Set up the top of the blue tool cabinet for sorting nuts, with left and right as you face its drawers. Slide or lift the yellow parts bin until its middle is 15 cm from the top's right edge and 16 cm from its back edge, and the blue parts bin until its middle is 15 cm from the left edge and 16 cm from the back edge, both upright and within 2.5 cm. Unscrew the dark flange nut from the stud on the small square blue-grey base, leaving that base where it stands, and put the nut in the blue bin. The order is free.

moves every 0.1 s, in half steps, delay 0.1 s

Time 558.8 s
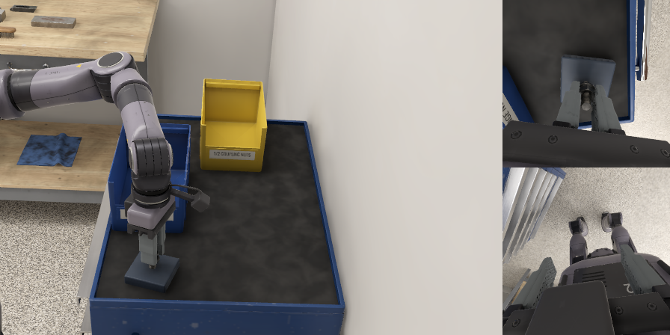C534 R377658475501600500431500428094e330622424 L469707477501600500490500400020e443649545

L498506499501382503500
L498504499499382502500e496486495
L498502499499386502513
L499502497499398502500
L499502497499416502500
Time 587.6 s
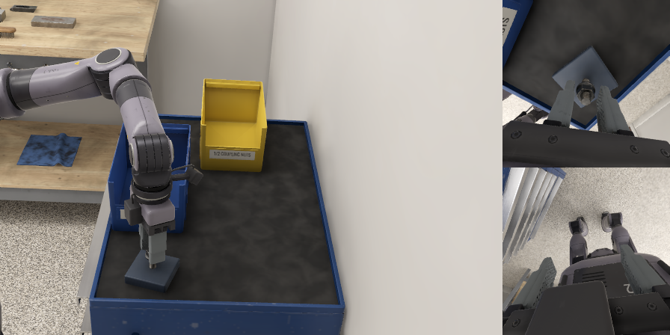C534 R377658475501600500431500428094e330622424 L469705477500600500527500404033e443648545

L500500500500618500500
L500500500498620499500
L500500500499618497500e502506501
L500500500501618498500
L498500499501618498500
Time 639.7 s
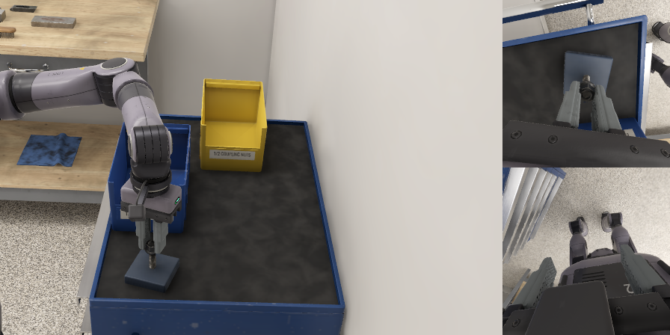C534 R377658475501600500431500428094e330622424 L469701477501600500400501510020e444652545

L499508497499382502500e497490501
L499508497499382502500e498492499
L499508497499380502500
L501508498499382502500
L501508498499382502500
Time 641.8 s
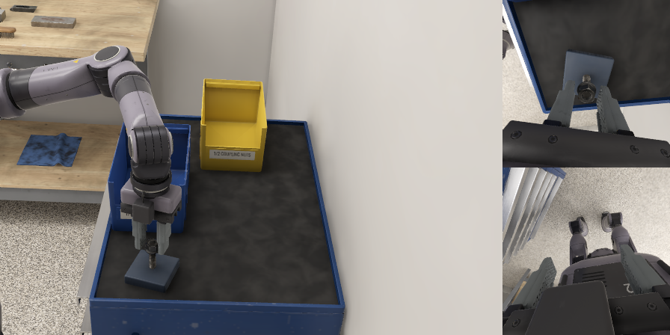C534 R378658475501600500431500428094e330623424 L468701477500600500596500474033e442646545

L500500500500600500500
L500500500499616497500
L502500501499618497500e502504501
L500500500501618498500
L501498498501618498500
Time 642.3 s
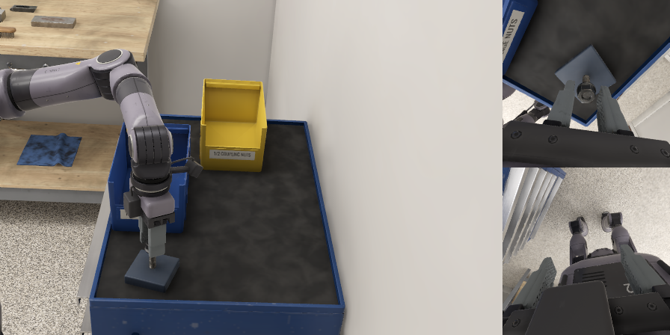C534 R377658475501600500431500428094e330623424 L469701477500600500526500404033e443649545

L500500500500618500500
L500500500500618500500
L500500500501618498500
L500500500499618497500e502502501
L500500500500620500500
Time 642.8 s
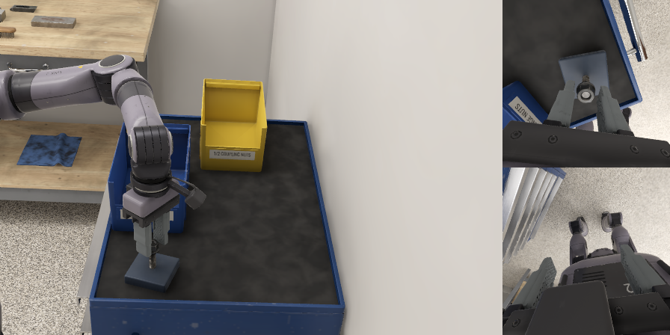C534 R377658475501600500431500428094e330622424 L469701477500600500425500434033e444651545

L500500500500618500500
L500500500500618500500
L502500501498618499500
L500500500498618499500e501500498
L500500500501618498500
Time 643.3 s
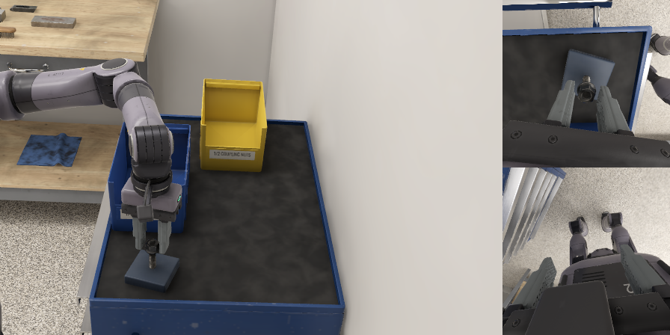C534 R378658475501600500431500428094e330623424 L469701477500600500408500539033e444653545

L501498498501618498500
L500500500500618500500
L500500500500618500500
L500500500499618497500
L500500500498618499500
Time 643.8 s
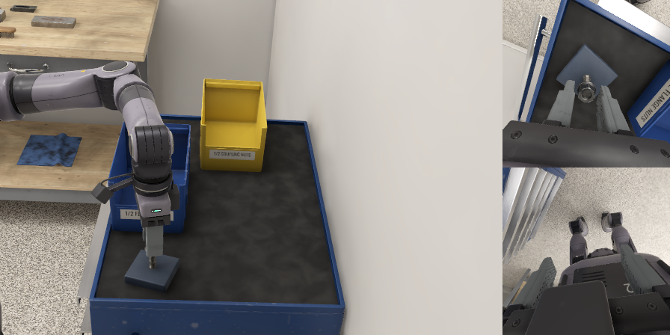C534 R378658475501600500431500428094e330623424 L469701477500600500495500600033e445655545

L500500500500614500467e500500500
L500500500501604498500
L500500500501578498500
L500500500500500500500
L500502500500422500500
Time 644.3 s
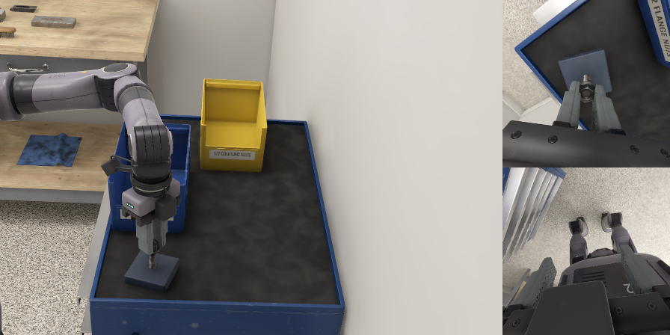C534 R377658475501600500431500428094e330622424 L469701477500600500559500581020e445655545

L500504500499388502500
L500506500499382502500e499494502
L500508500499380502500
L500508500499382502500
L500508500501382503500
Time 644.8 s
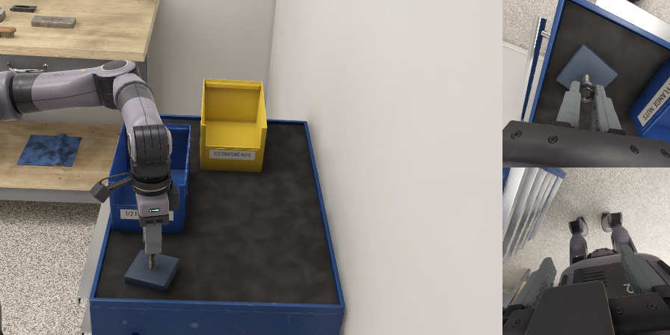C534 R377658475501600500431500428094e330622424 L469701477501600500456500590020e444654545

L500508500501380503500
L500508500499380502500e498492504
L500508500499382502500e498488499
L501508498499380502500
L501508498499382502500
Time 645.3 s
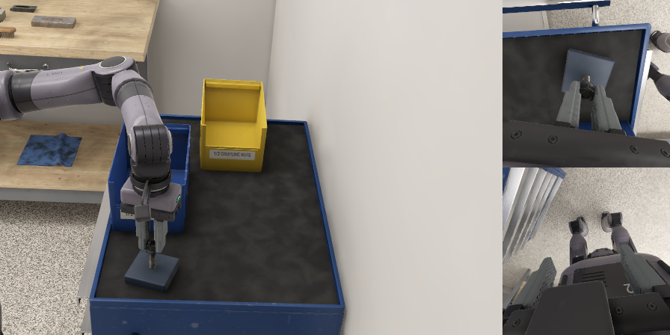C534 R377658475501600500431500428094e330623424 L469701477500600500400500498020e444652545

L501508498499384502500
L501508498499382502500
L501508498501382503500
L501508498501382503500
L501510498499382502500e497490501
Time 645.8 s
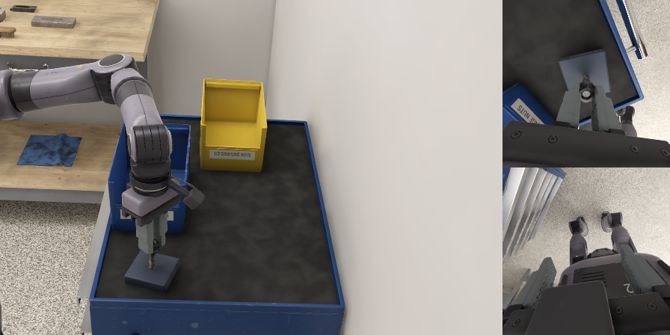C534 R377658475501600500431500428094e330623424 L468701477500600500457500410020e444651545

L501510498499382502500
L500510500499382502500
L500510500499380502500
L500506500501382503500
L500504500501384503513
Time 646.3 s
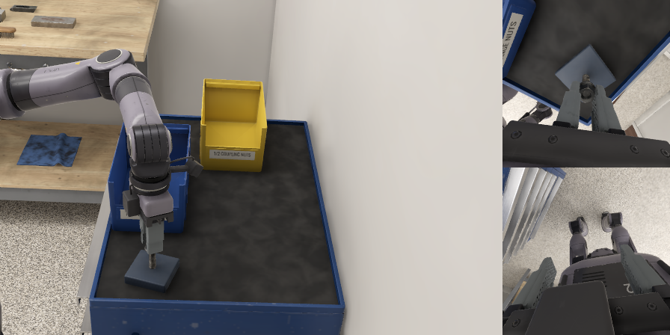C534 R377658475501600500431500428094e330623424 L468701477501600500563500422020e443648545

L500504500499396502500e496488498
L500504500499414502500
L500504500499452502500
L500504500499484502500
hold
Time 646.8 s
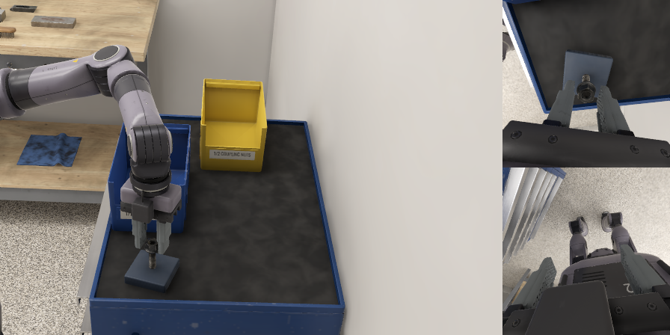C534 R378658475501600500431500428094e330623424 L469701477500600500596500473033e442646545

hold
hold
hold
L500500500500550500500
L500500500501600498500
L500500500501616498500
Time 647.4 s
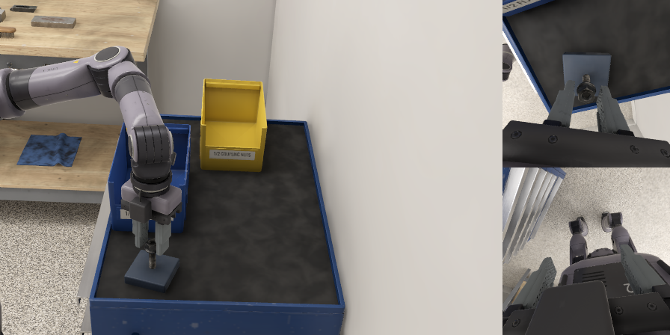C534 R378658475501600500431500428094e330623424 L469701477500600500580500440033e443647545

L500500500501618498500
L500500500498618499500
L500498500498618499500e501502503
L500498500501618498500
L501498498501618498500
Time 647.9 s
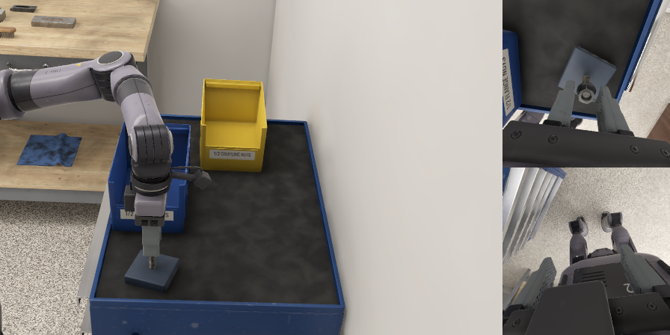C534 R378658475501600500431500428094e330623424 L469701477500600500481500402033e443649545

L500500500501618498500
L500500500498618499500
L500500500500618500500
L500500500501618498500e500500500
L500500500499618497500
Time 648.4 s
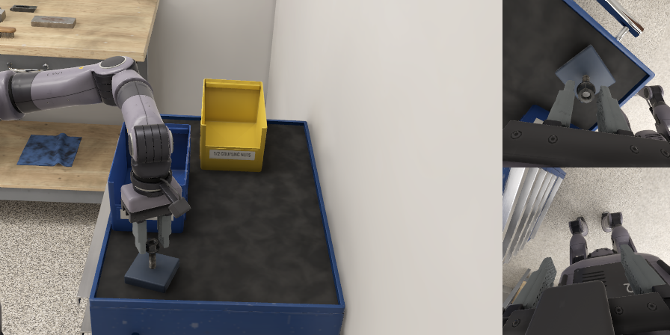C534 R378658475501600500431500428094e330623424 L469701477500600500403500474033e444651545

L500498500500618500500
L500500500500618500500
L500500500500618500500
L499502502501618498500
L500500500499618497500
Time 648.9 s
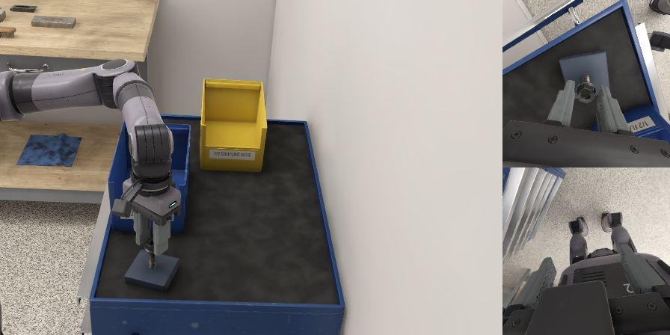C534 R378658475501600500431500428094e330623424 L468701477500600500434500575033e444654545

L500500500500618500500e500500500
L500500500500618500500
L501500498500618500500
L500500500501616498467
L500500500501602498500
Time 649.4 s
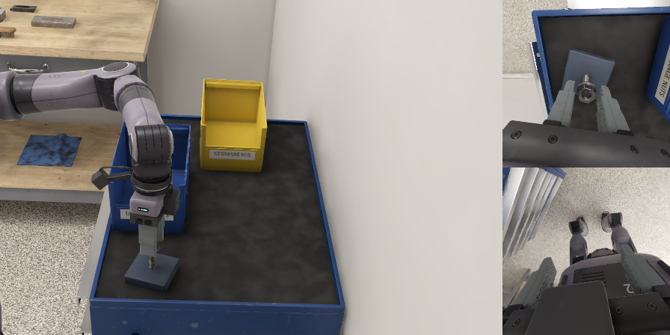C534 R378658475501600500431500428094e330622424 L468701477500600500538500592033e445655544

L500500500500576500500
L500500500500500500500
L500500500500422500500e498492504
L500504500499388502500
L500506500499382502500
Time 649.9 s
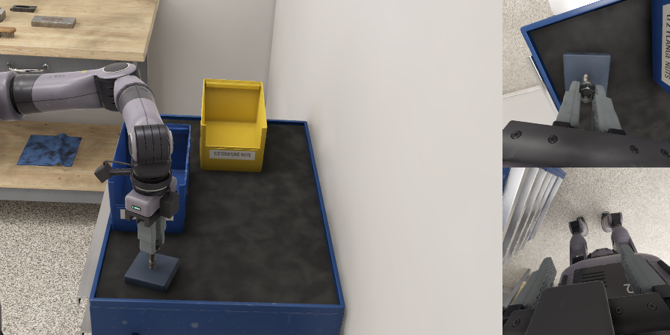C534 R377658475501600500431500428094e330622423 L469700477500600500521500598020e445654545

L500506500499380502500
L500506500499382502500
L500506500499382502500e499494502
L500508500499380502500
L500508500499382502500
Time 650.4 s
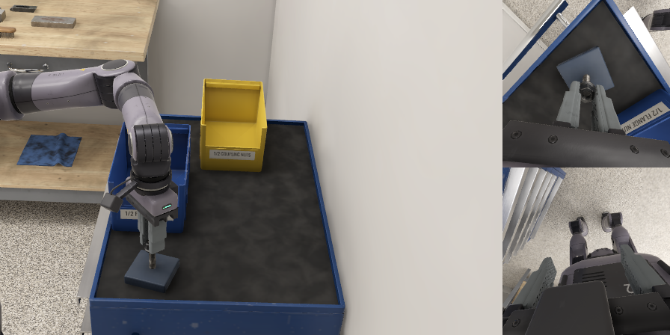C534 R377658475501600500431500428094e330623424 L469700477500600500420500561020e444653545

L500508500501384503500
L500508500501382503500e498492499
L501508498499380502500e497490501
L501508498499382502500e498492499
L501508498501382503500
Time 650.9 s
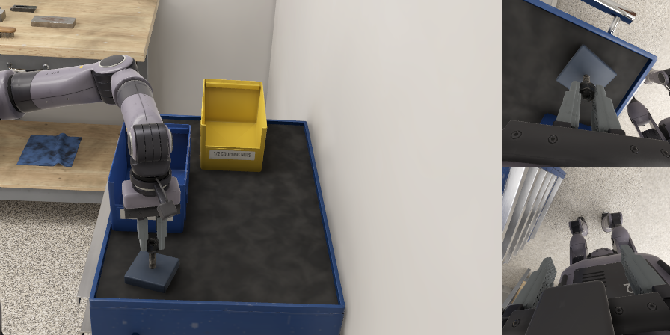C534 R377658475501600500431500428094e330623424 L468700477500600500410500455020e444651545

L501508498501382503500
L501508498499382502500
L501508498499382502500
L500508500499382502500
L500508500499380502500
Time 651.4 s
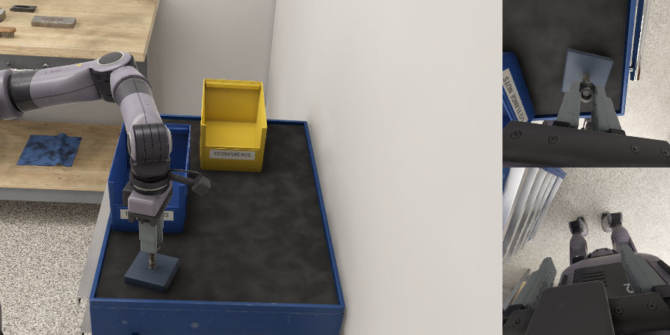C534 R377658475501600500431500428094e330623424 L468700477501600500501500400020e443649545

L500508500501382503500e496490498
L500506500501380503500e496486495
L500504500501384503513
L500504500499398502500
L500504500499416502500
